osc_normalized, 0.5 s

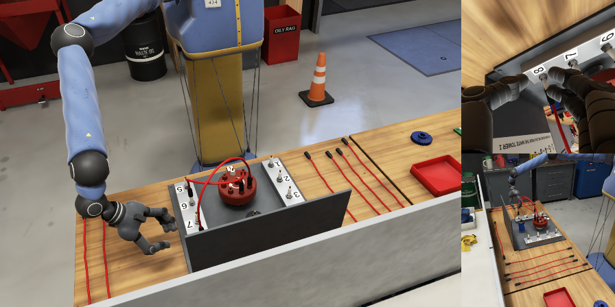R 954 -452 126, 1 59 -80, -86 42 29, 27, tips 0 -26 177, 15 24 178, -15 24 178. Base. Camera 1603 -412 1003, -72 20 -67, 30 95 -4

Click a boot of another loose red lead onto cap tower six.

[-0.675, -0.043, 0.118, -0.527, 0.226, -0.169, 0.64, 0.000, 0.000, 0.000, 0.000, 0.000, 0.000, 0.000, 0.000, 0.000, 0.000, 0.000, 0.000]
